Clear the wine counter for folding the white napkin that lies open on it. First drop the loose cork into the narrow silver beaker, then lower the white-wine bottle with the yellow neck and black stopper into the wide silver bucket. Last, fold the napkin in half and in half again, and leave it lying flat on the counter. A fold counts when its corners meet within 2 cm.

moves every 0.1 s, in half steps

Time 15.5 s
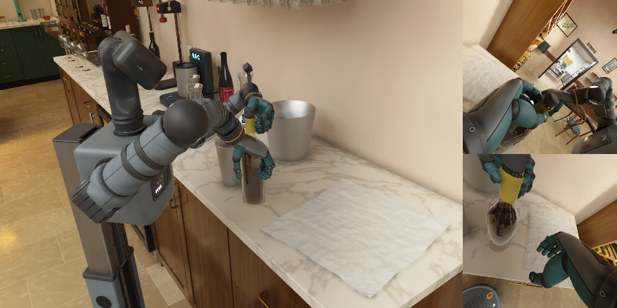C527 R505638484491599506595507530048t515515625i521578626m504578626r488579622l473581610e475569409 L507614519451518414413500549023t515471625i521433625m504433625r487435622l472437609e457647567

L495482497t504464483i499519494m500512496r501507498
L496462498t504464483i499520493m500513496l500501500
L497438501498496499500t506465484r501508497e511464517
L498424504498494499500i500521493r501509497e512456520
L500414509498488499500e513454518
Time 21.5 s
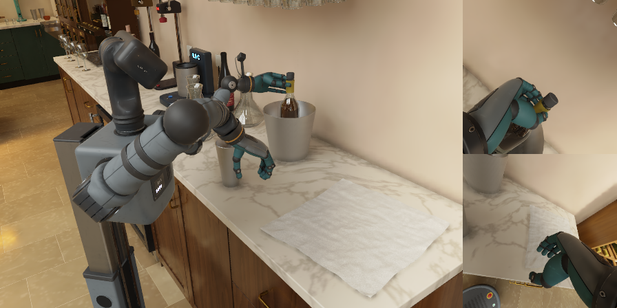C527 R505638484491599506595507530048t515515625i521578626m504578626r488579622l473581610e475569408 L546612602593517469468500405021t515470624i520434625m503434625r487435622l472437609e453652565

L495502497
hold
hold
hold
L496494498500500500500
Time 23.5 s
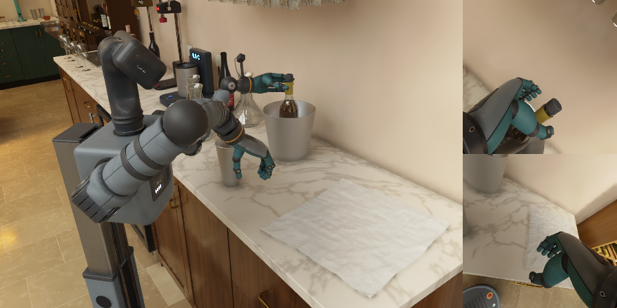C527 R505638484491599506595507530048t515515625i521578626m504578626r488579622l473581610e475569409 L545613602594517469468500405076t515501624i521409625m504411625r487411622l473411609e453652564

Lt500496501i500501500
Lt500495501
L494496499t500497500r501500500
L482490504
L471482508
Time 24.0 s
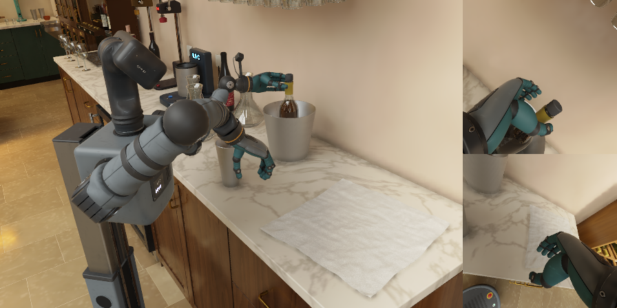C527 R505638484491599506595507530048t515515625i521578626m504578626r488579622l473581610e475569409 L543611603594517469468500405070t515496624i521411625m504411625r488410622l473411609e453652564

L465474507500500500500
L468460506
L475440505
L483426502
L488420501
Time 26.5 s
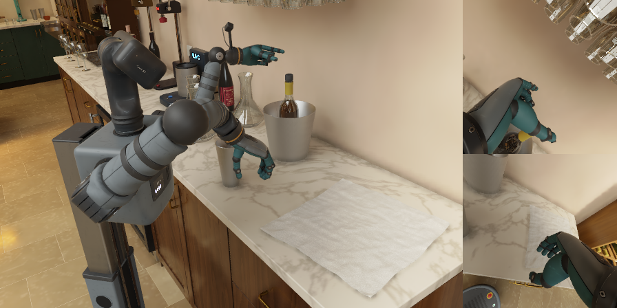C527 R505638484491599506595507530048t515515625i521578626m504578626r488579622l473581610e475569409 L536586605593517469468500405071t515512623i516395624m506457578r490461571l478462564e457636573

Lr500500498l501500496
Lr500500498l501500498
Rm500501499 Lr500500498
Rt500496501i499505501m500495497r500498499 Lr500500498l500500499
Rt500488501i498514501m501478485r500483493l501493499 Lr500500498l500500499
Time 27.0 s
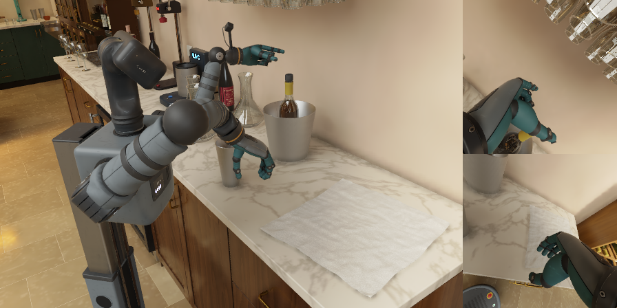C527 R505638484491599506595507530050t515513625i520582627m504574623r488577621l473581610e475569409 L536586605593517469468500405072t515512623i516395624m506456575r490461568l479462561e457636573

Rt500479500i496522499m502468466r501469477l504471490
Rt500478498i495520497m502475459r502466455l506459469 Lr500499499l500499499
Rt500485497m501489470r502481455l504470455 Lr500499499
Rm501498484r501495472l501489465
Rm500500493l500500485
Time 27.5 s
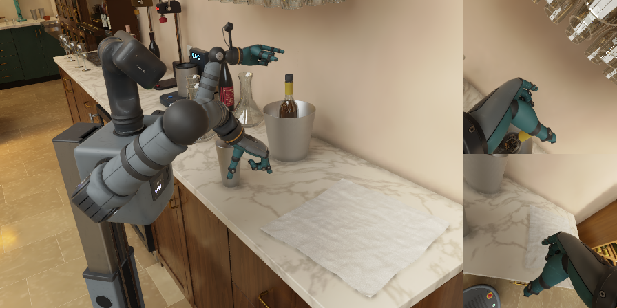C527 R505638484491599506595507530071t515488623i515605624m506544576r490540568l478538563e475569409 L536586605593517469468500405072t515512623i516395624m506456575r490460566l479461560e457636573

Ri500501500l501500497
R499502497500502500500t500508502i500497501r500500499l501501497 L500498496t500491502i500503501
R506508492500504500500t500514502i500491502 L511498483505502498500t500486502i499508502
R516514486500506500500t500515501i500488501 L525496468513502496500t500484501i499511501
R528524476499512497500t500511500i500491500 L544496450522502493500t500489500i500513500e494504499
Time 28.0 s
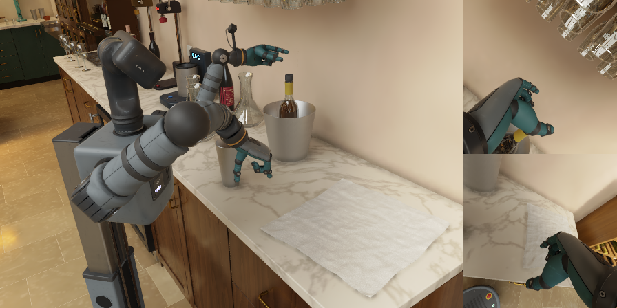C527 R508641482491599506596507526050t515503625i515593627m506544574r490540566l479539560e476570408 L541586600594517469468508406051t515497625i515405626m506456575r490460566l479461560e457637572

R537534467499516497500t500509500i500494499 L558496435530504491500t500490500i500510500
R540538466499516497500t500505500i500493499 L564496427532506490500t500494500i500511500
R542538467498516495500t500505500i500491500 L566496424532506490500t500495500i500505500
R538534470498516495500i500496500 L564504423532508490500i500504500
R532528474499514497500i500497500 L562512424533510492500t500496500i500504500m500500499
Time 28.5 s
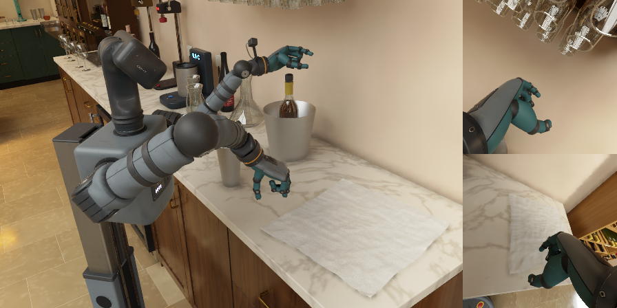C527 R520651474495600506599504511038t515511625i515583626m506544574r490540566l479539560e479575408 L560587580593519469464538415036t515488625i515417625m506456575r490460566l479461560e458636572

R525524477499514497500i500498500 L557520424534512495500t501483498i502518498m500500497r500500497l500500498
R523520482499512497500t500505499i500493499m500500498r500500498l500500498 L556528423533512497500t500497500i500504500m501500500r500500499l501500500e515474506
R518516487501510498500t500499500i500499500m501500500r500500499l500500499 L553534424532512499500t500505500i500495500m500500501e518472505
R514512489501510498500t500506500i500495500m500500499 L550540425532514499500i499491501r500500501l500500501e521474502
R510510489500510500500t500499500i500503500m500500501r500500501l500500501 L547544427531514500500r500500501e528476499
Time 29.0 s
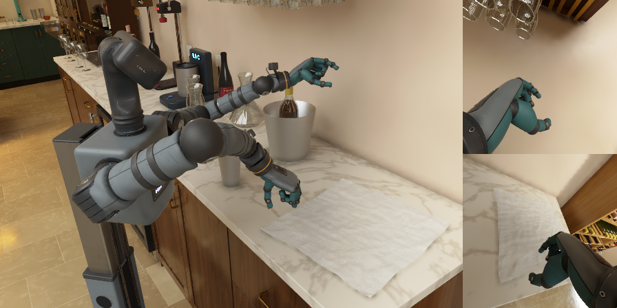C527 R526656470497600507600503500031t515515625i515577625m506544573r490540565l479539559e481578408 L576597559589528465456563437034t515487624i515419626m506456574r490460566l479461560e463630573

R508508493500508500500 L544548428530514502500e532482494
R507506495501508498500 L540550431529516504500e537490490
R505506496501508498500 L537552433530516507500e537502485
R505506496503508499500 L531554440531514509500e537498485
R505508496503510499500 L526554441530514511500
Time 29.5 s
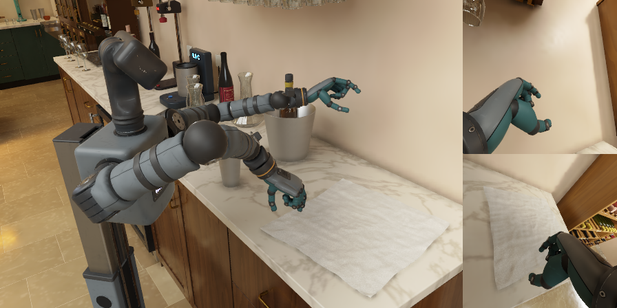C527 R528658469498600508600503493035t515513624i515581625m506544574r490540566l478539560e482579409 L587610543583541463446575461035t515488624i515419626m506456574r490460566l478461560e472627571

R505508494500510500500 L519554449529516513500
R505508494500512500500 L515554454528516515500
R505508494501512498500 L510552463529514517500
R506510496501512498500 L506554467528514519500
R506510496501512498500e512522506 L501552471527512518500
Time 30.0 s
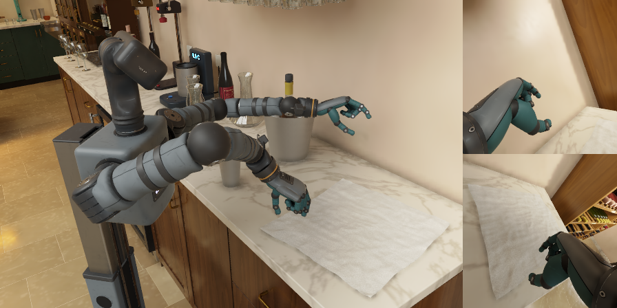C527 R531661468499600509598502480035t515513624i515581625m506544574r490540566l478539560e484581412 L591627531569565467430571493035t515488624i515419626m506456574r490460566l478461560e478621568

R505510494501514498500e512526502 L499552472526512520500
R506508492501514498500e512524504 L497552476527512523500
R505510494500514500500e512524506 L493550478527512523500
R505510496501514498500e512524508 L491550482527512523500
R505510496501514498500e510524507 L489550486524512524500
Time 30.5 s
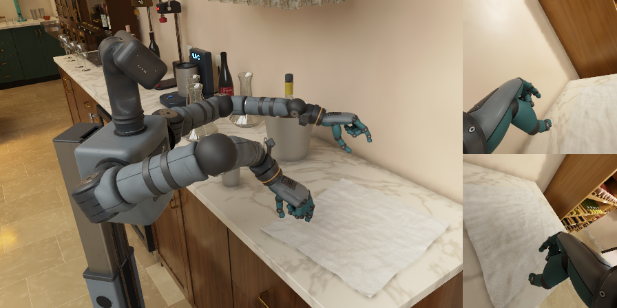C527 R533664467502600509594501467035t515513624i515581625m506544574r490540566l478539560e486587412 L590643526549584479417553517035t515488624i515419626m506456574r490460566l478461560e483617566

R505510494501514498500e510524507 L488550485524512524500
R505510494499514497500e510526507 L487550486526510524500
R505510494499514497500e511526510 L489548487526510524500
R505510494500514500500e509524509 L489548487524510524500
R507510495500514500500e509528509 L489548487524510524500
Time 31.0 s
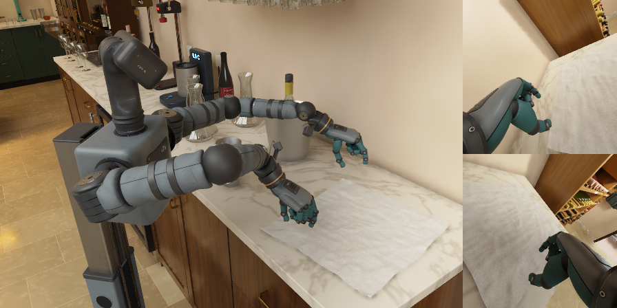C527 R536667466504600508589500455035t515513624i515581625m506544574r490540566l478539560e489593414 L587657524527596496410526535035t515488624i515419626m506456574r490460566l478461560e490617561

R505510494501516498500e509530509 L488550489524510524500
R505510496501514498500e507526508 L488546489522510523500
R505510496501512498500e506522510 L488542489521508520500
R503506495501510498500e505520507 L491530491517506515500
R499504497500506500500 L492520494511504510500
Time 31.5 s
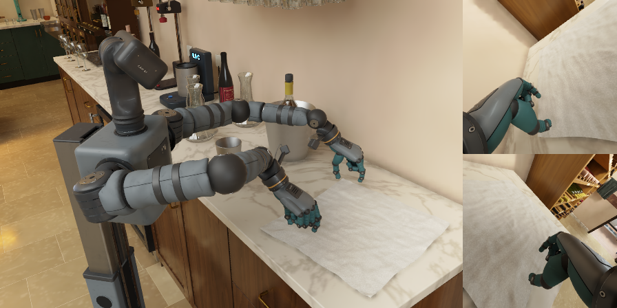C527 R538670465506599508583500444035t515513624i515581625m506544574r490540566l478539560e490599415 L584669522509599513411502545035t515488624i515419626m506456574r490460566l478461560e497618553

hold
Re502510501
R496498498
L496498498
hold
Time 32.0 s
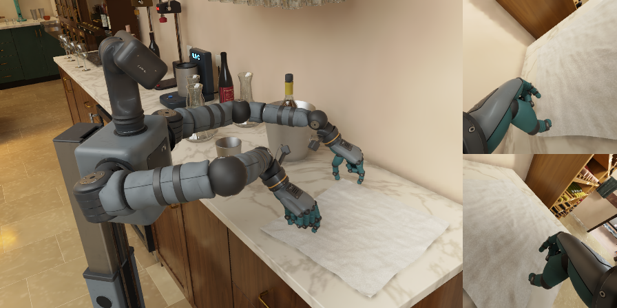C527 R538670465506599508583500444035t515513624i515581625m506544574r490540566l478539560e491600415 L584670522508599514411501546035t515488624i515419626m506456574r490460566l478461560e497618552

hold
R497512496e504524497 L496512498
R497526496e505538498 L496526498
R496534498501500498500e505548498 L496534498
R496534498e504548497 L496534498502502501500
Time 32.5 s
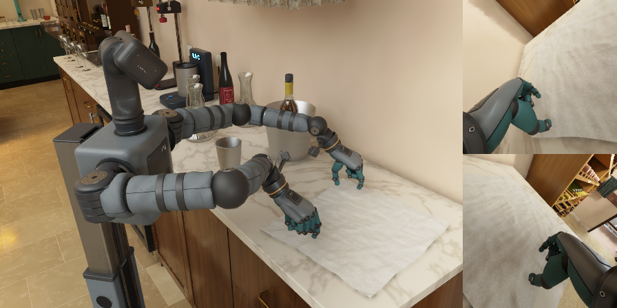C527 R538676465506599508583500444035t515513624i515581625m506544574r490540566l478539560e491607414 L584676522508599514411500546035t515488624i515419626m506456574r490460566l478461560e497620552

R497532496e503544499 L496532498
R497526496e501534503 L495526497e505510491
R496516498 L495514497e501508494
R496504498
hold
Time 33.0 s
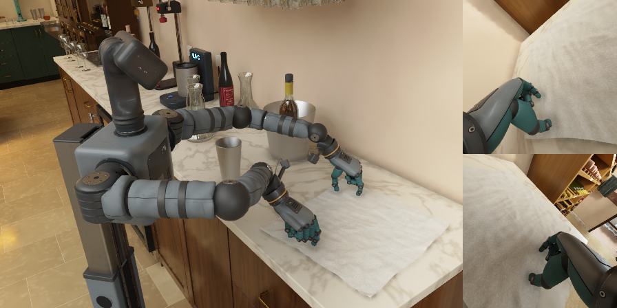C527 R538680464507599508583499444035t515513624i515581625m506544574r490540566l478539560e491613413 L584681522507599514411500546035t515488624i515419626m506456574r490460566l478461560e498622551

hold
hold
hold
L496500498
R496500498
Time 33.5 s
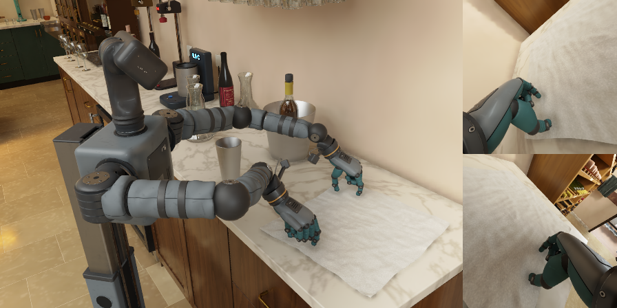C527 R538680464506599508583499444035t515513624i515581625m506544574r490540566l478539560e491613413 L584681522508599514411500546035t515488624i515419626m506456574r490460566l478461560e498622551

L496502500
hold
hold
R498500499500498500500 L487500504500496500500i500499499
R495500502500492500500 L471500512500490500500
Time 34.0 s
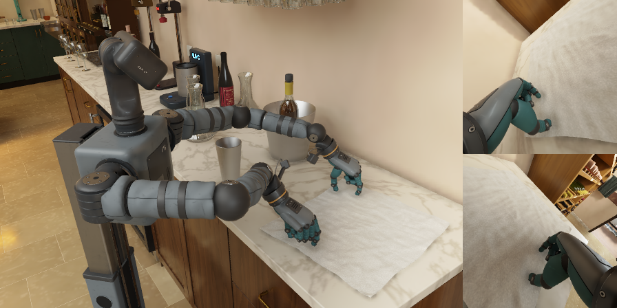C527 R538681464506599509584499445035t515513624i515581625m506544574r490540566l478539560e491613413 L583681523508599514410501544034t515487624i515419625m506456574r490460566l478461560e497622552

R492498503500486500500 L456502520500484500500
R490500502500480500500 L446502526500480500500t500501500
R490500502498478499500 L440500530502478501500t500502500
R490500502500478500500 L438500529502478501500t500503500
R491500504500478500500 L440500530500478500500i500500501
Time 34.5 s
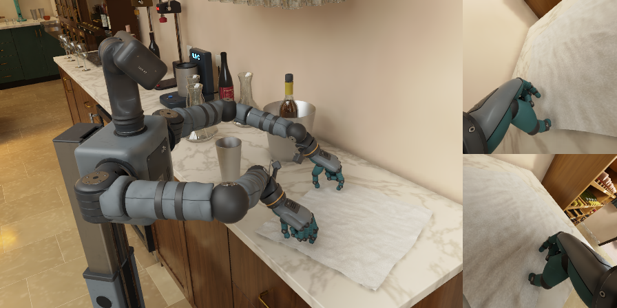C527 R536681466504599509593500462035t515513624i515581625m506544574r490540566l478539560e491612409 L568681531505599516403500526035t515487624i515418625m506456574r490460566l478461560e487620563

R489500503500478500500t500499500 L440500530500478500500
R490500502500480500500 L445500528500480500500
R493500501501484498500 L455500522500484500500i500501500
R495500502501490498500 L471500512500488500500t500502501
L487500504
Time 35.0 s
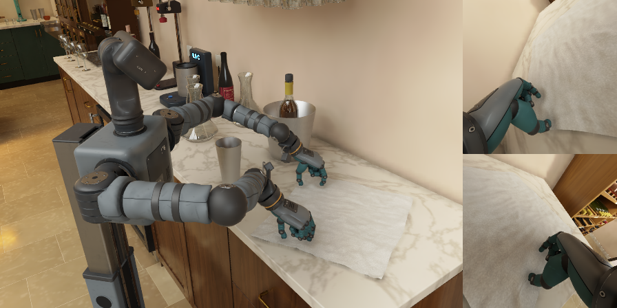C527 R535681467503599510597499476035t515513624i515581625m506544574r490540566l478539560e490611406 L557681537503599516401501511035t515488625i515419626m506456574r490460566l478461560e477618569

R498502499500498500500
hold
hold
R497486496500502500500 L501486498500502500500
R500468496 L506468496500504500500
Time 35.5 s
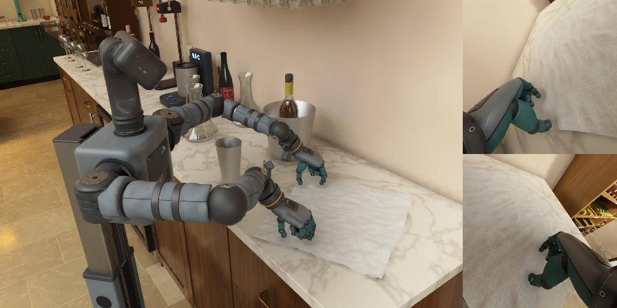C527 R535679466503599510597500476036t515512624i515581625m506544574r490540566l478539560e490611406 L558679537502599516401500512036t515489625i515419626m506456574r490460566l478461560e477618570

R503448495498506499500 L520446492499508502500t500500499
R505440491497510501500 L535438489496514503500t500499499
R512456486497516501500 L560452484496520503500
R519478481496520503500 L580474480495526504500t500499500
R522492480496520503500 L583490478495530504500
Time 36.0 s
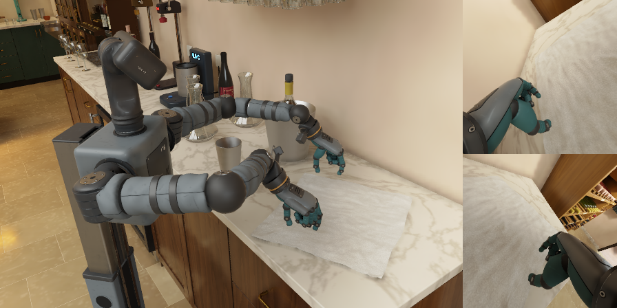C527 R539668463502600507593500464036t515512624i515581625m506544574r490540566l478539560e490604407 L573668533501599512404497529035t515488624i515419626m506456574r490460566l478461560e487618563

R521498477495520502500 L577496481495528502500
R517504475495520502500 L565504484496526500500
R518510473496518503500 L557508486496526498500
R516512474497516501500 L544512489497522496500
R511508479498512499500 L527512491497516496500
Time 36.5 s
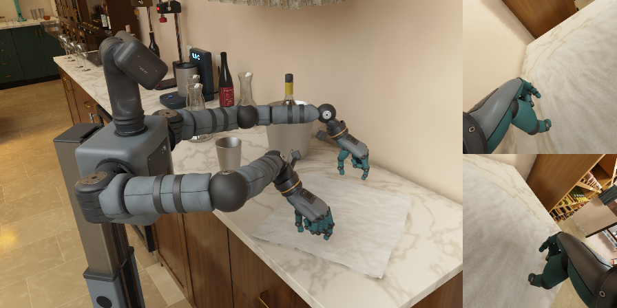C527 R545670457501600503586500448036t515512624i515581625m506544574r490540566l478539560e491606410 L590670529502600507414498551035t515488624i515419626m506456574r490460566l478461560e502620545

R505504487500506500500 L509508496499508497500
hold
L493498501501500498500
hold
hold
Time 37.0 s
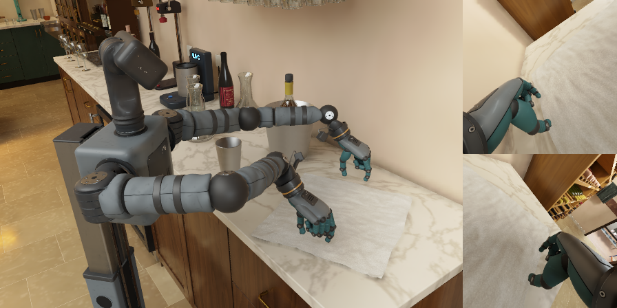C527 R545671456501600503585500447036t515512624i515581625m506544574r490540566l478539560e491606410 L591671529503600506415499553035t515488624i515419626m506456574r490460566l478461560e504621541

hold
hold
L493498496
L490498497
hold
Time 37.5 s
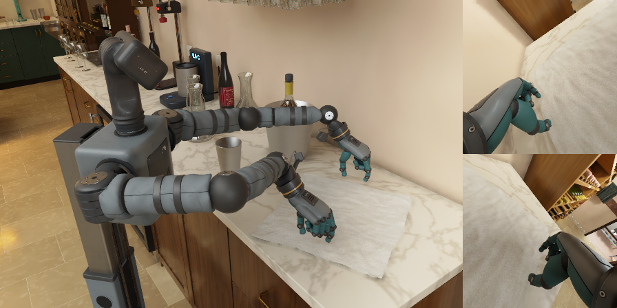C527 R545671456501600503585500447036t515512624i515581625m506544574r490540566l478539560e491606410 L591671529503600507415499553035t515488624i515419626m506456574r490460566l478461560e504621542

hold
L495496497
R497502496 L495500497
R497514496 L495512497
R498526499 L495524497
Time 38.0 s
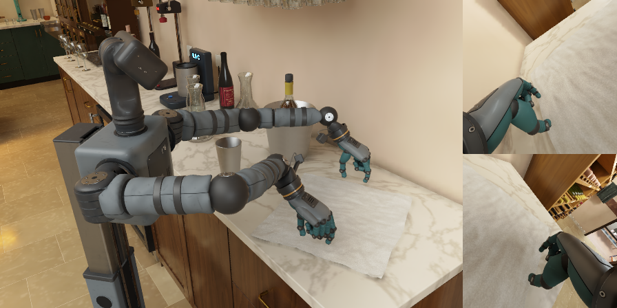C527 R545672455501600503585500447036t515512624i515581625m506544574r490540566l478539560e491607410 L591672529503600507415499553035t515488624i515419626m506456574r490460566l478461560e504621542

R497534501 L495532497
R496536498 L492534498
R496532498498500499500 L493530496501498498500
R496526498 L492524498
R498514499 L492512498
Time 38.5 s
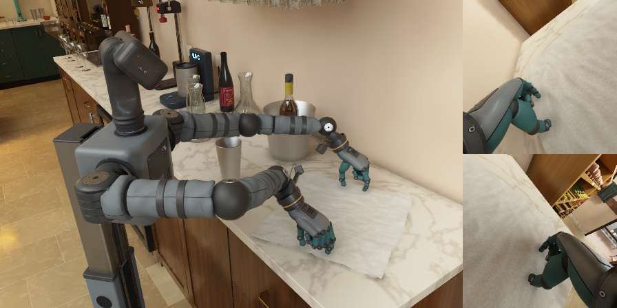C527 R546681456502600502585500447036t515511624i515581625m506544574r490540566l478539560e491612411 L591681529504600507415500552035t515487624i515419625m506456574r490460566l478461560e504625540

Rt500501500 L492504498500500500500
hold
R496506498
Rt500504500i500497500 Lt501497500i500503500
Rt500505500i500495500 L494506499t501496500i500505500
